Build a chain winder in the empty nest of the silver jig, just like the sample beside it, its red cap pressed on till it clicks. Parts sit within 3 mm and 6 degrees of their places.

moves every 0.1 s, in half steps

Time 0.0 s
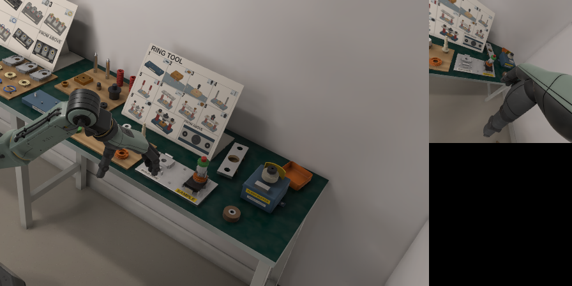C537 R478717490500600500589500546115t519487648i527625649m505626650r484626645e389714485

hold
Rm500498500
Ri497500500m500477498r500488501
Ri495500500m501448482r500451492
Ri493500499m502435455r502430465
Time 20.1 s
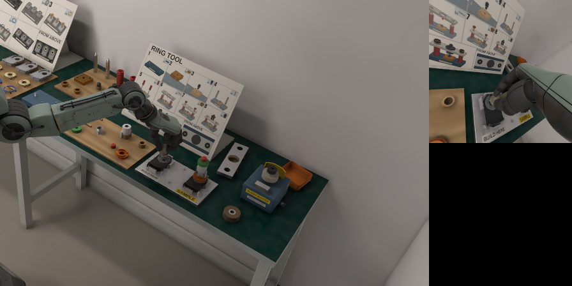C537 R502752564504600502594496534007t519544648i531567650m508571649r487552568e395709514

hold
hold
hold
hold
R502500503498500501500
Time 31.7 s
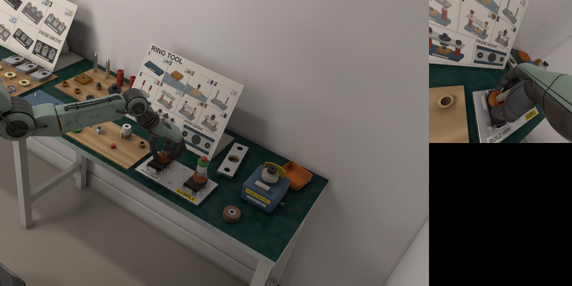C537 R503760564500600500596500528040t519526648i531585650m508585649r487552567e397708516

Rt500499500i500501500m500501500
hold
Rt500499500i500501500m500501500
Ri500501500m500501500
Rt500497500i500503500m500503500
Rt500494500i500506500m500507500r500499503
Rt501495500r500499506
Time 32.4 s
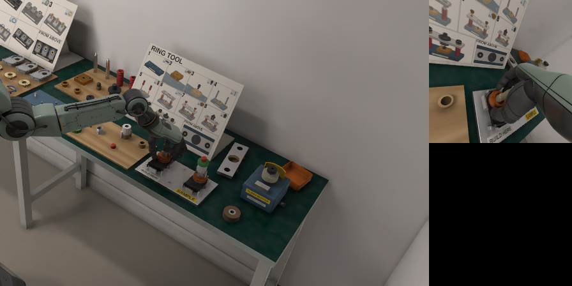C537 R503760564500600500596500528051t519521648i532591650m508591650r487551569e397708516

Ri499504500r500499506
Rm500501500r500499507
Rr500499506
Rr500498505
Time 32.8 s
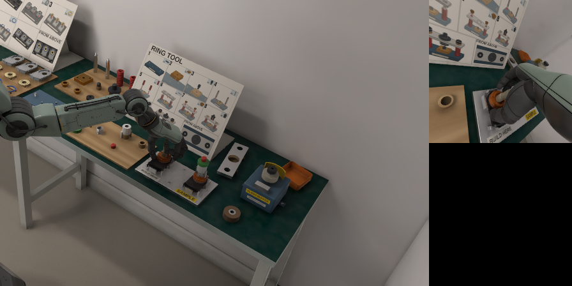C537 R503760564500600500596500528056t519519648i531593650m508594650r487549577e397708516

Rr500499503
hold
hold
R500478500
R500454500500498500500
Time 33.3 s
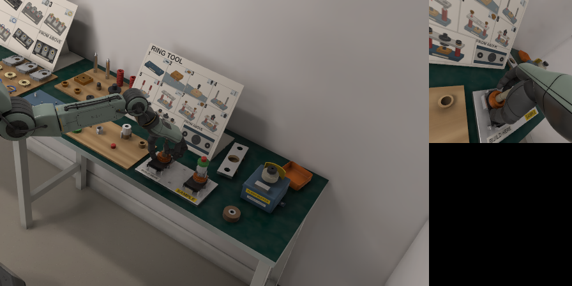C537 R503758564500600500596500528056t519519648i531593650m508594650r487549579e397708516

R500436500500496500500
R500428500500496500500t500502500i500499500m500498500
R500424500500496500500t500505500i500496500m500495500
R498428501498494501500
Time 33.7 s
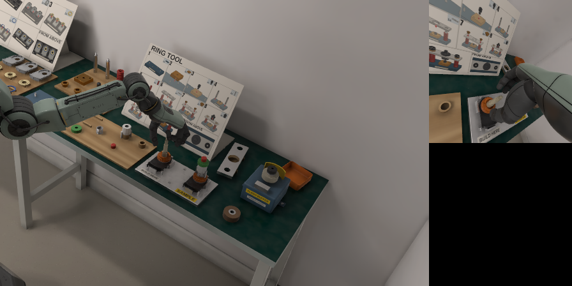C537 R503743564501600500595499531053t520520649i531592650m508592650r487549579e399706516

R495442503498492501500t500504500i500496500m500495500
R485460509501492502500t500504500i500496500m500495500
R461482521501494502500i500496500
R436498534500494500500t500504500i500496500m500497500
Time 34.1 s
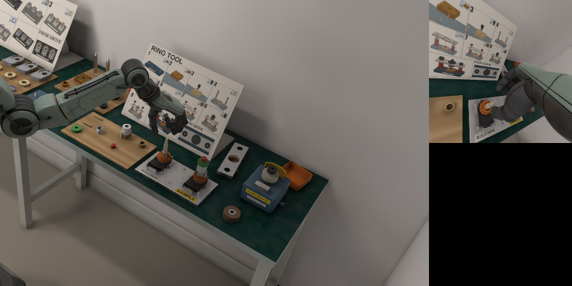C537 R499734566501600500593499536042t520525649i531587650m508586650r487549579e399706517

R417512544498492501500t500501500i500499500m500499500
R406520550498492501500t500505499i500498499m500497499r500500499
R402528550501492502500t500501500i500499500m500499500r500500501
R404532549501492502500t500503500m500499500r499500500
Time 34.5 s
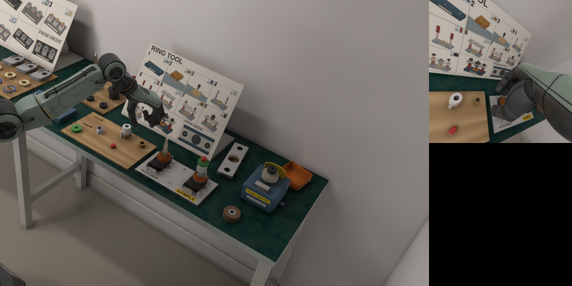C537 R479738576501600500591499542036t520529648i530584649m508583649r487549579e385713517

R405532548501494502500t500499501i500501501m500501501r500500501
R406534550501494502500i500500501
R408538549498492501500
R410542548498492501500i500499500
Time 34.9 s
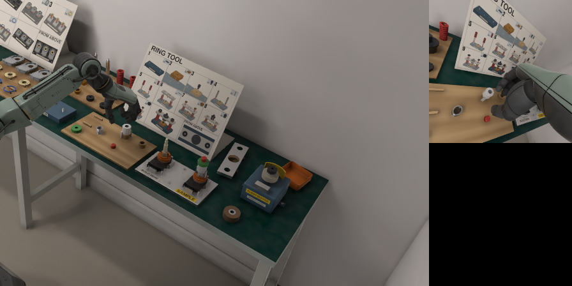C537 R458746587501600500589499546037t520528649i531584650m508584650r487549580e372718515

R415546545501494502500
R425548538501494502500
R450544526
R477534512501496502500
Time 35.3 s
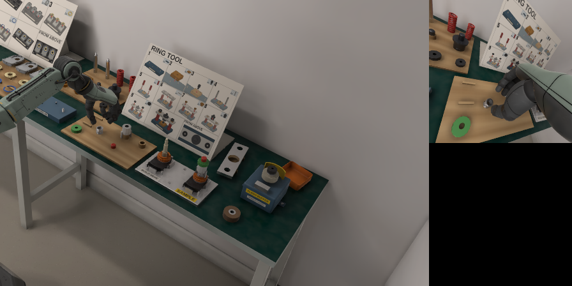C537 R442755595501600499587499549037t520528649i530584650m508584650r487549580e364720513

R491520505
R498508501
hold
hold
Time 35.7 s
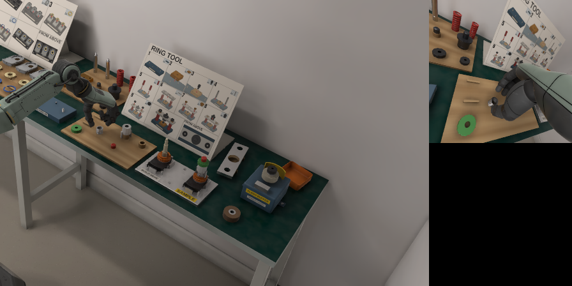C537 R441758596500600500586500551037t520528649i530584650m508584650r487549580e363720512

R501518497
R502534499
R502534499
R500522500
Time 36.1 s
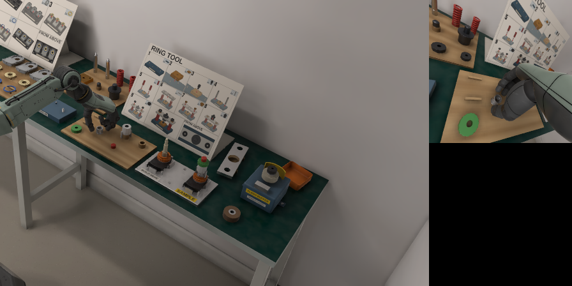C537 R441764595500600500586500551037t520528649i530584650m508584650r487549580e363721512

hold
R500502500
hold
Rt500505500i500496500m500496500
Rt500508500i500492500m500492500
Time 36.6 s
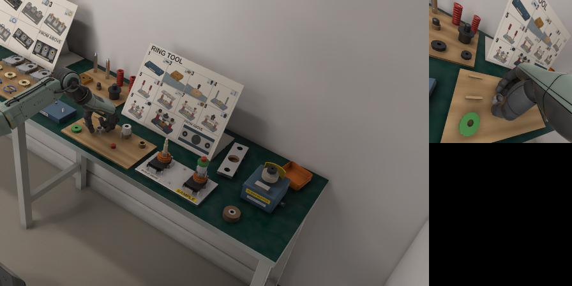C537 R441765595500600500586500551033t520530649i531582650m508582650r487549580e363721511

Rt500511500i500489500m500490500
Rt500511500i500494500m500489500
Rt500505500i500494500m500494500
Rt500502499i500497499m500499499
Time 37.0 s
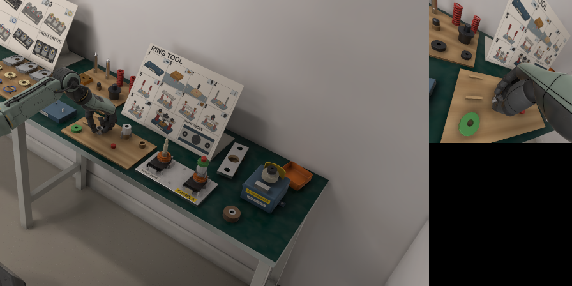C537 R441765595500600500586500551017t520537650i531574651m508573651r487549580e363721511

Rt500507497i499495498m500498498r500500498
Rt501512496i499494498m500496497r500500496
Rt501514496i499494498m500495498
Ri499493498m500494498r500500496
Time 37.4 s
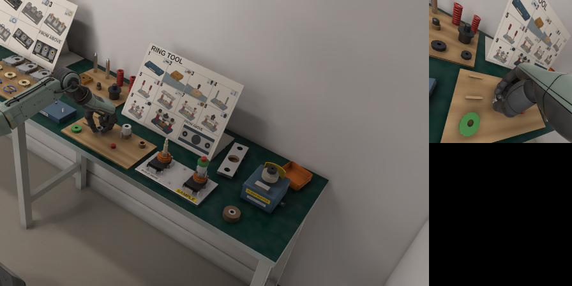C537 R441765595500600500586500551015t519539648i531573650m508573650r487549576e363721511

Rr500500497
Rm499494498r500500497
Rr500500497
R502490499
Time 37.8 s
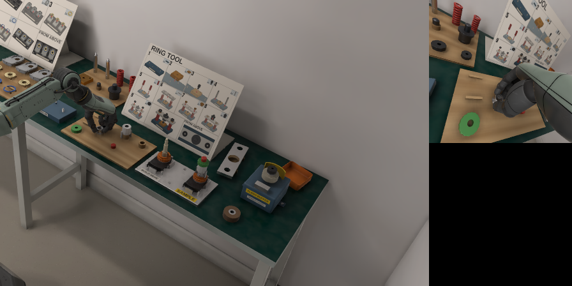C537 R441765595500600500586500551015t519539649i531573650m508573650r487549572e363721511

R505472497t502513497r500501497
R520454490502500499500
R544446476r500501497
R567444464
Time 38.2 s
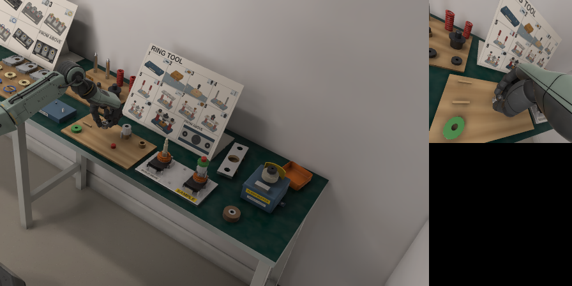C537 R448755592501600501586499551015t520539649i531573650m508573650r487550569e365720512

R582450457500500500500r500501498
R587456454
R588458452
R590458452502502499500r499501499
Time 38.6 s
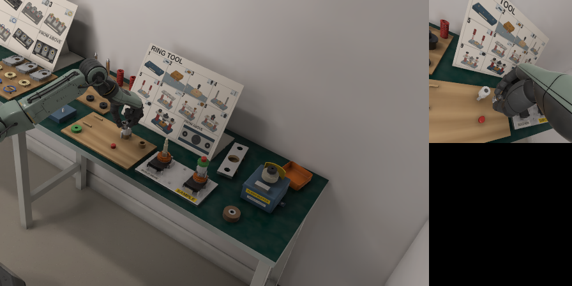C537 R467745582501600501586499551015t520539649i531573650m508573650r487551568e376717514

R590458452
R589460450501500497500
R589460450
R587462454
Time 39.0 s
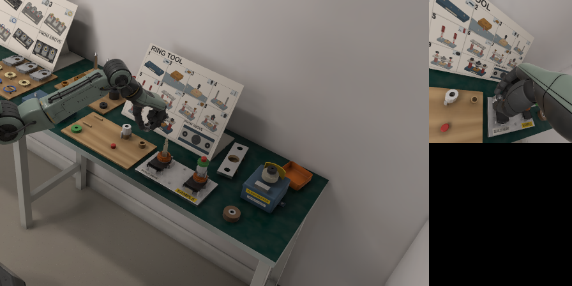C537 R487736571501600502586498551015t520539649i531573650m508573650r486551567e389712515

R585464455
R574476460502500499500
R554490470
R531510481501500497500
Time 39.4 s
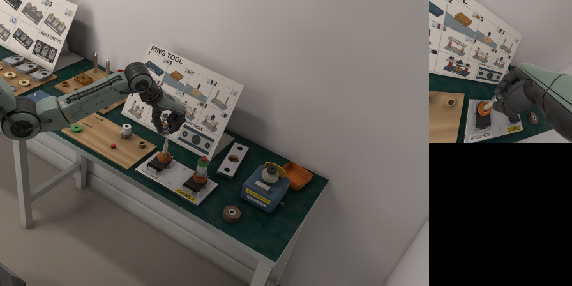C537 R502732564501600503586497551015t520539649i531573650m508573650r486551567e401705514

R512532493
R502548499501502497500
R498554501
R498552501502500499500
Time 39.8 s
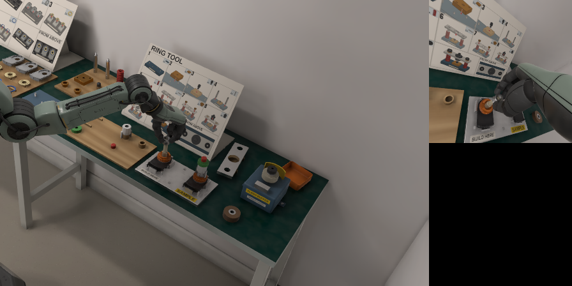C537 R503743563502600503586496550015t520539649i531573650m508573650r486551567e400707513

R500544500
R499530498
R499514498
hold
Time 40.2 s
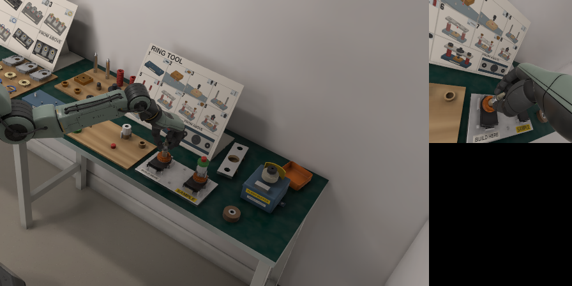C537 R503748563502600504586496550015t520539649i531573650m508573650r486551567e398708512

R500500500
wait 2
R498502501
R499504503
R499508503
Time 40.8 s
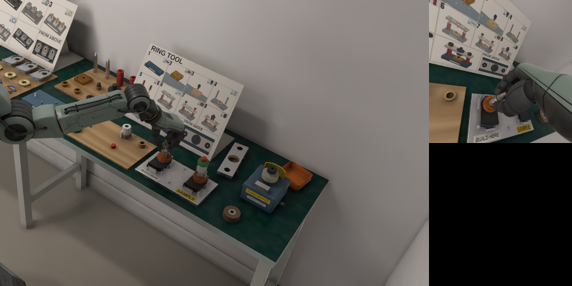C537 R503749564503600504586496550015t520539649i531573650m508573650r486551567e398708512

R501508502499500498500
R500510500
R500510500500500500500
R500510500
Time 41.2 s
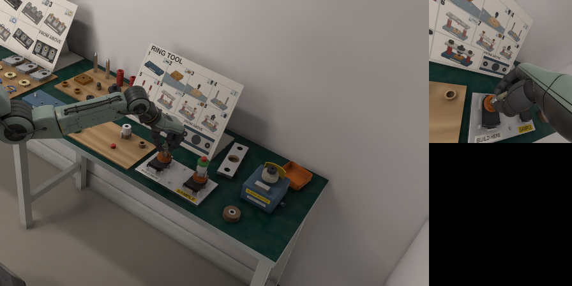C537 R503751564503600504586496550015t520539649i531573650m508573650r486551567e398708512

R500508500
R500510500
R500510500
R500510500
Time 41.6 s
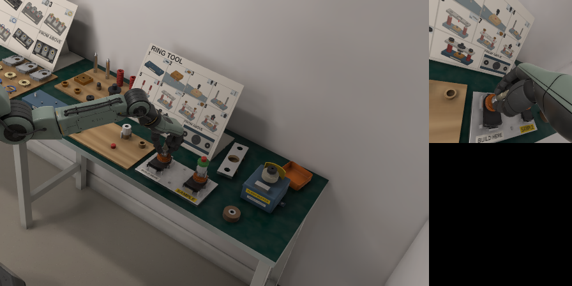C537 R503753564503600504586496550015t520539649i531573650m508573650r486551567e398708512

R500510500
R500510500
R500510500
R500506500t501506498i499496499m500498499
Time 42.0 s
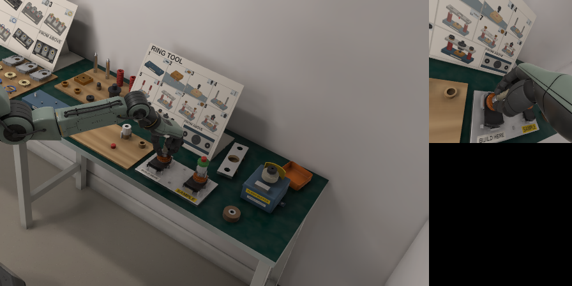C537 R503756564503600504586496550015t520539649i531573650m508573650r486551567e398708512

R500502500t500499500i500499500m500499500
Ri500501500m500501500
hold
Rt500499500i500501500m500501500
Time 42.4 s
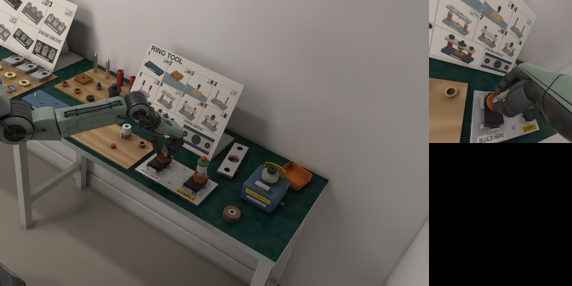C537 R503756564503600504586496550019t519537649i531575650m508574650r486551567e398708512

Ri500501500m500501500
Rt500495500i500505500m500505500r500500501
Rt500492500i500509500m500510500r500498506
Rt500494500i500506500r501497508
Rm500505500r501497508
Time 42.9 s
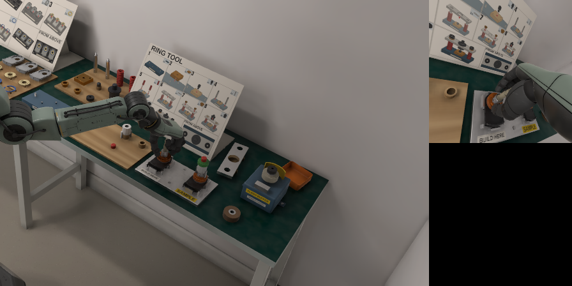C537 R503756564503600504586496550034t519530649i531582650m508584650r486549574e397708512

Rm501500500r501499506
Rm500498500r500500505
hold
Rm500499500
hold
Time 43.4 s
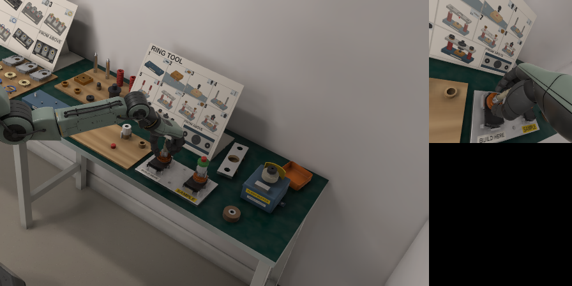C537 R503756564503600504586496550034t519530649i531582650m508582650r487548579e397708512

hold
R500480500
R500458500500498500500
R500440500498494501500
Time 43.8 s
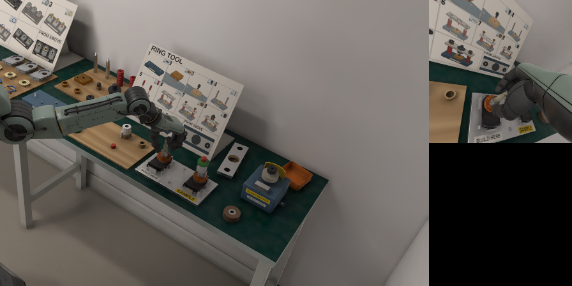C537 R503750564503600504586496551034t519530649i531582650m508582650r487548580e398708512

R499432498498490501500i500501500m500501500
R500432500498488501500t500496500i500504500m500505500
R499442503499486503500t500494500i500506500m500507500
R488460512499486503500
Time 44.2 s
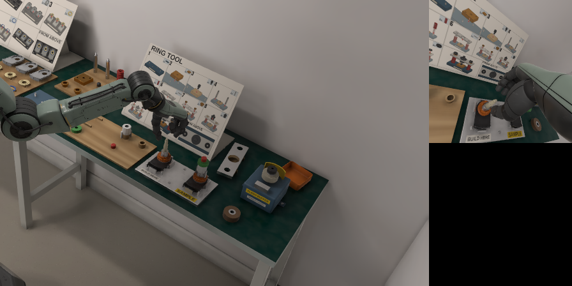C537 R502736564502600503581496559043t519526649i531587650m508587650r487548580e402705513

R473480521498486501500
R453500538498484501500
R437512555498484501500
R425524562498486501500
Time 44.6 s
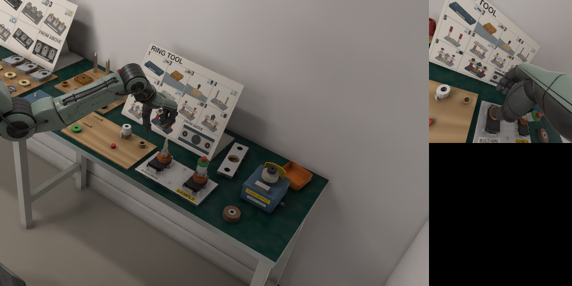C537 R491736573502600502573497568046t519524649i531588650m508589650r487548580e398707515

R421528567499486503500
R421530567499484503500
R422530564498486501500
R429534560498488501500
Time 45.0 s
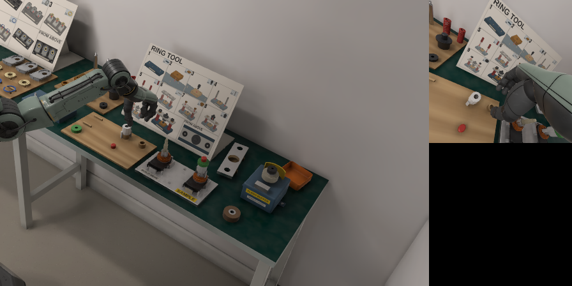C537 R474743587501600500566499575046t519524649i531588650m508589650r487548580e388712518

R438538552499488503500
R461534533501488502500
R481530514500492500500
R494516506
